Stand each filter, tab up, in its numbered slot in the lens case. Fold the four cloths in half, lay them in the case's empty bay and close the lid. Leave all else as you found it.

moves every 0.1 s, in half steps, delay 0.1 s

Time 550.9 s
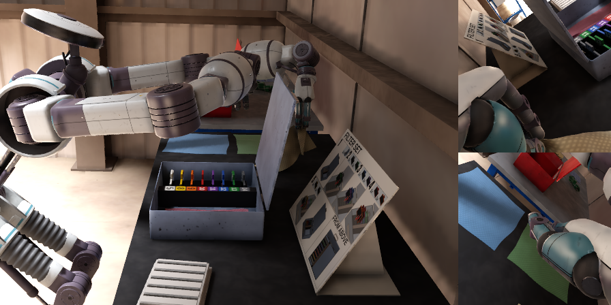C520 R521625685517598504497497600031t575626591i537672626m506683633e471582554 L568625686500600500497500600000t521450651i529431654m506433652e472593755

Rt488464518i488411530m500389497
Rt473450510i494408513m502391455
Rt461447497m503441438
Rt471463491i502475495
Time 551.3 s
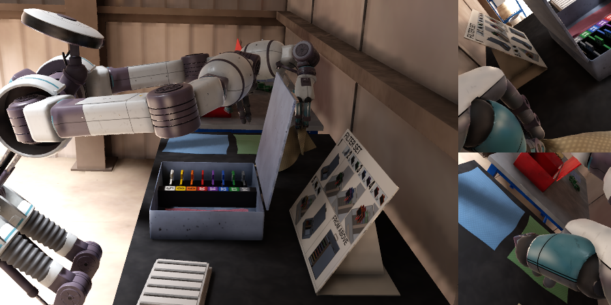C520 R521625684517598504497497600000t560593609i524587659m506571633e471582554 L568625686500600500497500600000t521450651i529431654m506433652e472593755

Rt486482494
Rt493497496i501494499m500500496
R500502502500502500500t497498498i501495499 L502502500
R505510505500512504500i500498500 L508508501
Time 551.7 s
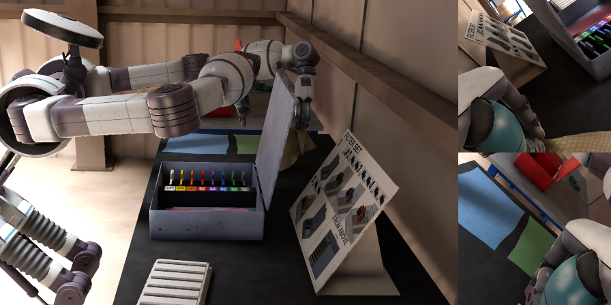C520 R521625685517598504497497600000t532557601i526561654m508555594e471582554 L568625686500600500497500600000t521450651i529431654m506433652e472593754

R509520507501522506500i500498499 L514516502
R513526510501528508500i500499500 L522524503
R513528512501530508500 L526528503
R513528512501532508500e502482514 L528530503
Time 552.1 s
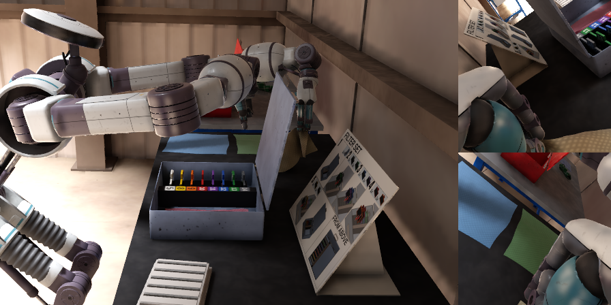C520 R523629686512599502513497599000t530554600i526559654m508555593e471581555 L571629686499600500497500600000t521450651i529431654m506433652e474595750

R511528511501532508500 L528532503
R511526509501532508500 L526532505
R509528507501532508500 L524532503
R511524507501532506500 L522530503
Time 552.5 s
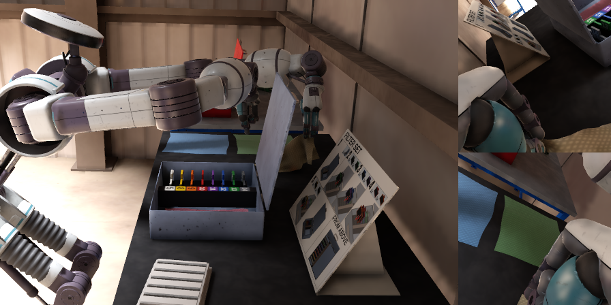C520 R525635688505600500536498593000t530554600i526560654m508555593e472578558 L577635687499600499497501600000t521450651i529431654m506433652e476598743

R509526507501530506500e502486514 L518528502
R509526507499524506500e503490512 L516526504
R507530507500516504500e505498513 L516526502
R507532507e505506509 L516528502
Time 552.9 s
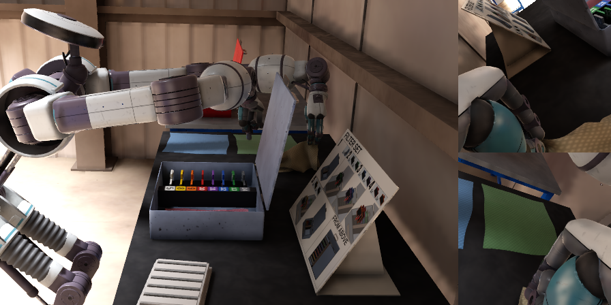C520 R526641690500600500553500585000t530554600i526560654m508555593e473577561 L580641687499600499497501600000t521450651i529431654m506433652e478600737

R508534503 L516530502
R508534503 L514530500
R506534503 L514528502
R504532502 L512524501
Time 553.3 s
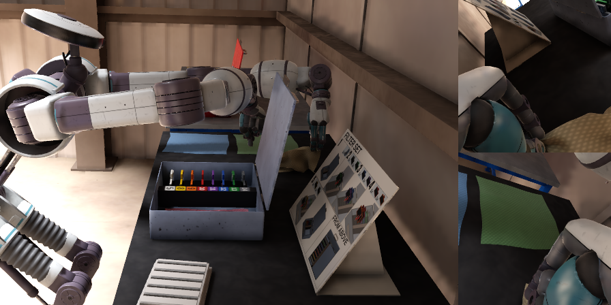C520 R528648691500600500555500584000t530554600i526560654m508555593e474580562 L583648688499600500497500600000t521450651i529431654m506433652e479602731

R502526502 L510518501
R500516500 L506510501
R500504500 L502504500
hold
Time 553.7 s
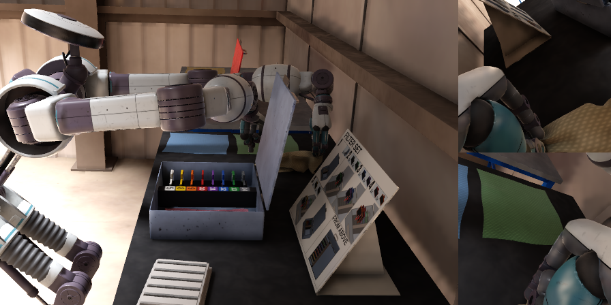C520 R528653691500600500555500584000t530554600i526560654m508555593e475582563 L585651688499600500497500600000t521450651i529431654m506433652e480603727

hold
hold
hold
hold
hold
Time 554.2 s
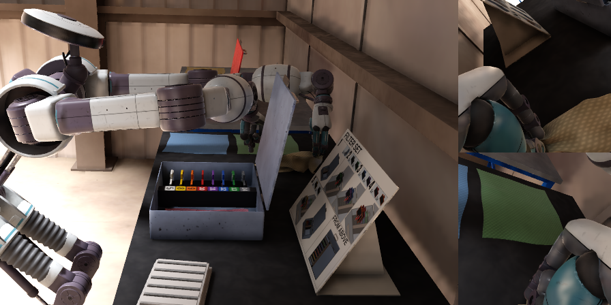C520 R528652691500600500555500584000t530554600i526560654m508555593e475582562 L585651688499600500497500600000t521449651i529431654m506433652e480603727

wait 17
R502510498
R506520497e502504502
R510530497
R512530497
R508530497
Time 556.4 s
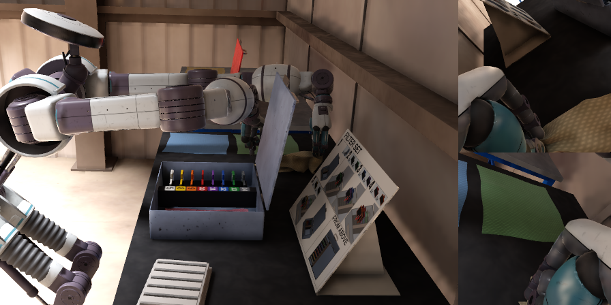C520 R530657690500600500555500584000t530554600i526560654m508555593e475584563 L585651688499600500497500600000t521449651i529431654m506433652e480603727

R508522497502502500500
R506518499
R504518500500500500500
R502518500
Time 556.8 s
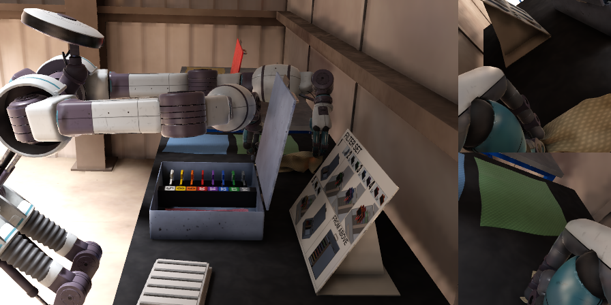C520 R531661690500600501555500583000t530554600i526560654m508555593e476587563 L585651688499600500497500600000t521449651i529431654m506433652e480603727

R504516500
R504510500
hold
hold
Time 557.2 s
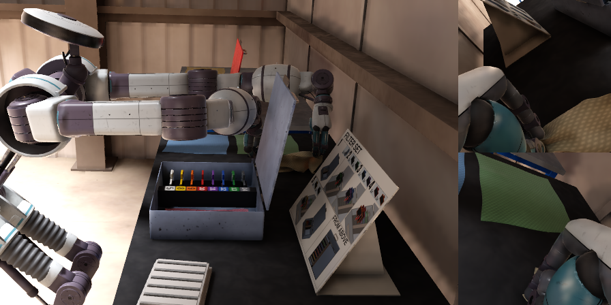C520 R532664690500600500555500584000t530554600i526560654m508555593e476589563 L585651688499600500497500600000t521449651i529431654m506433652e480603727

hold
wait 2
R500502500
hold
R498504500
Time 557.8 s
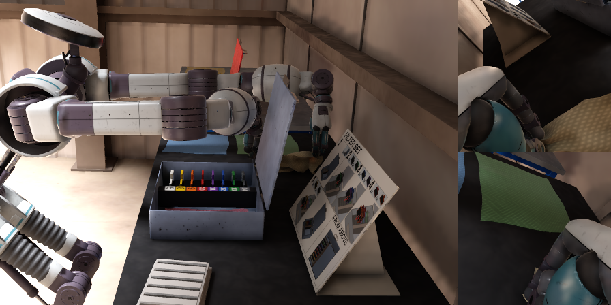C520 R532664690500600500555500584000t530554600i526560654m508555593e476589563 L585651688499600500497500600000t521449651i529431654m506433652e480603727

R500504500
R500504500
R500504500
hold
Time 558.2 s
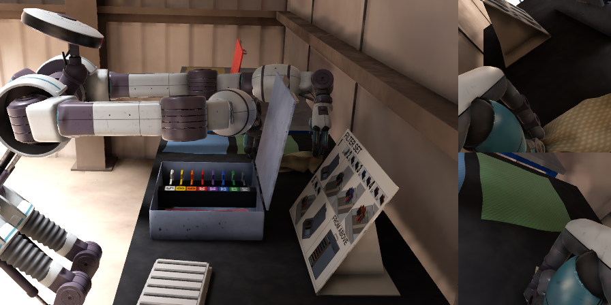C520 R532665690500600500555500584000t530554600i526560654m508555593e476589563 L585651688499600500497500600000t521449651i529431654m506433652e480603727

R500502500
R500502500
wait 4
R500502502
R497504508
R494504513i499500500 L500500500
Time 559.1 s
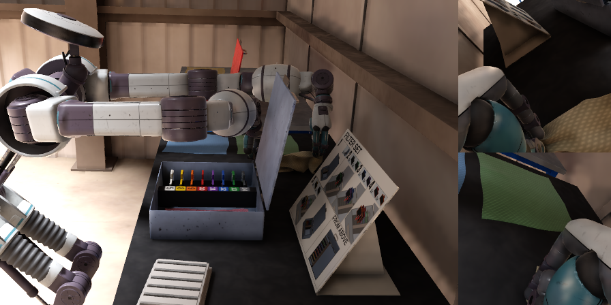C520 R532666690500600500555500584000t530554600i526559653m508555593e476589564 L585651688499600500497500600000t521449651i529431654m506433652e480603727

R494502517
R494502517
R494502517
R496502518i499501500
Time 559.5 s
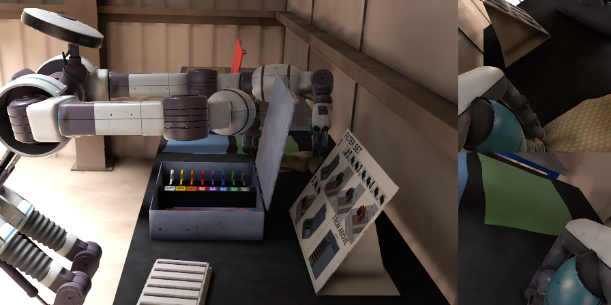C520 R531666694500600500555500584000t530554600i526559653m508555593e477590566 L585651688499600500497500600000t521449651i529431654m506433652e480603727

R496502520
R498502520
R498502520
R500502520
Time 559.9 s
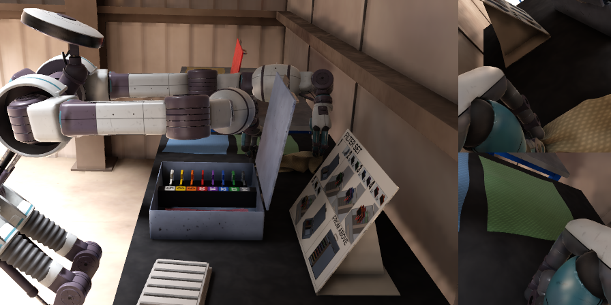C520 R530666698500600500555500584000t530554600i526559653m508555593e478590569 L585651688499600500497500600000t521449651i529431654m506433652e480603727

R497502522i499502501
R497502522
R497504522
R497504522i499502500
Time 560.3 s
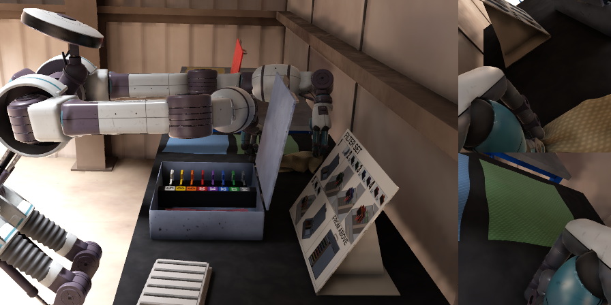C520 R530666702500600500555500584000t530554600i526558653m508555593e480590573 L585651688499600500497500600000t521449651i529431654m506433652e480603727

R497502522i499501500
R497502522i500501500
R497502522i499503501
R498502520
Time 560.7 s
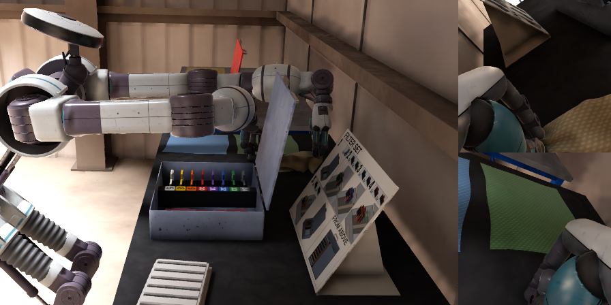C520 R529666707499600500555500584000t530555600i526557652m508555593e481591577 L585651688499600500497500600000t521449651i529431654m506433652e480603727

R498502520i499504502
R499502522i499505502
R499504522i499503501
R497504522i499504501
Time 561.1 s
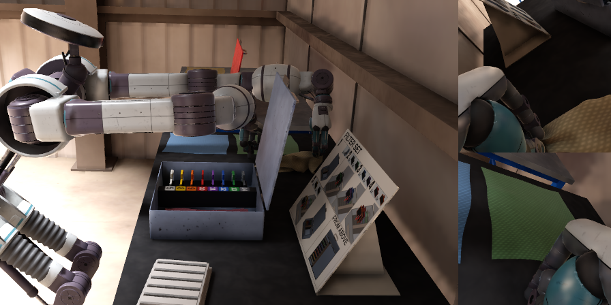C520 R529666711500600500555500584000t530554600i526559654m508555593e481591581 L585651688499600500497500600000t521449651i529431654m506433652e480603727

R497502522
R498502520
hold
hold
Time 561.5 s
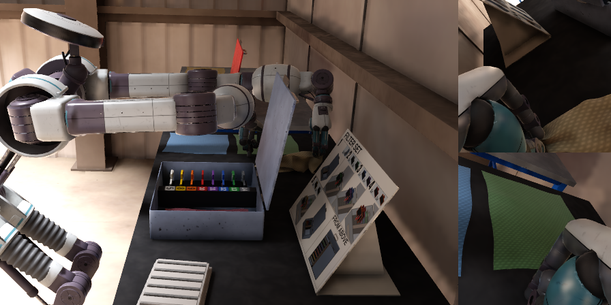C520 R528666714499600500555500584000t530554600i526560654m508555593e482591584 L585651688499600500497500600000t521449651i529431654m506433652e480603727

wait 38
Ri499504500
R500500500i499504501 L498496500
R498494500i499505501 L494486501
R496484500i499505501 L488474503
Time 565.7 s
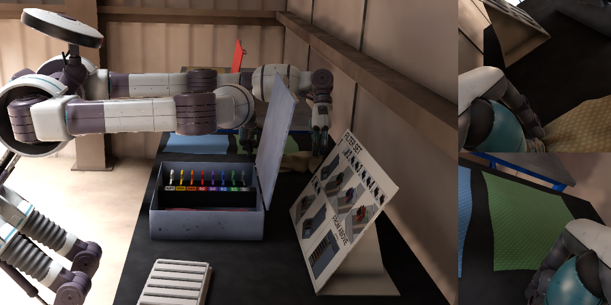C520 R528665714499600500555500584000t530554600i526561654m508555593e482591584 L584650688499600500497500600000t521449651i529431654m506433652e480603729

R494476499i500502501 L481464504
R492470499i500501500 L477458503e485484557
R488466497i500499500e493476495 L476458501e486480553
R485466494i500498499 L476460501500500500500
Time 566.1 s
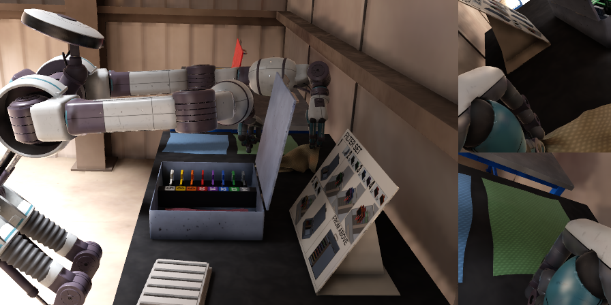C520 R526660714500600500555500584000t530555600i526561654m508555593e481588582 L580642689500600500497500600000t521449651i529431654m506433652e477600740

R483464492 L476460501
R481472490498498498500i500499500 L472462501
R481474490498496496500 L469466502
R479478491497492494500i500499500 L469466502
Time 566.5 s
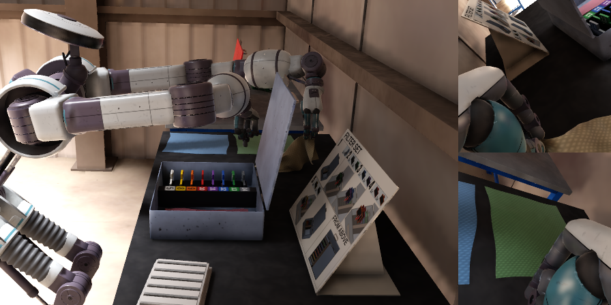C520 R523653712502600500554499584000t530555600i526560654m508555593e480584579 L575634689500600501497499600000t521449651i529431654m506433652e475597749

R479482491497488490500i500499500 L468468502
R479484489496486485500 L466468500
R477484487496486485500e492478485 L464470502
R473484487496486485500e490474483 L464470500
